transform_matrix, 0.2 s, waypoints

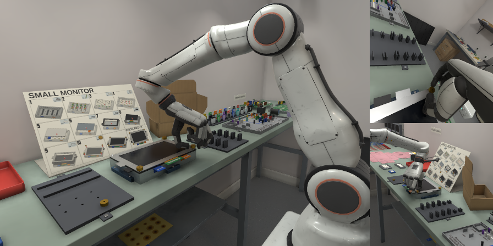R 516 -48 39, -4 -3 -100, -73 -68 5, 12, tips 25 44 154, 25 90 157, 9 63 93, -14 59 83, -31 58 75. Base. Camera 11 531 339, 66 -71 -25, -73 -68 -2
matrix: 0.678 -0.734 -0.037 0.516 -0.735 -0.678 -0.027 -0.048 -0.005 0.045 -0.999 0.039; gripper: 0.012; thumb: 0.025 0.044 0.154; index: 0.025 0.090 0.157; middle: 0.009 0.063 0.093; ring: -0.014 0.059 0.083; little: -0.031 0.058 0.075
base: 0.000 0.000 0.000

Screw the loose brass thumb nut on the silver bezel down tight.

matrix: 0.932 -0.363 -0.019 0.514 -0.364 -0.930 -0.044 -0.050 -0.001 0.048 -0.999 0.039; thumb: 0.025 0.043 0.154; middle: 0.009 0.063 0.092; ring: -0.014 0.059 0.082
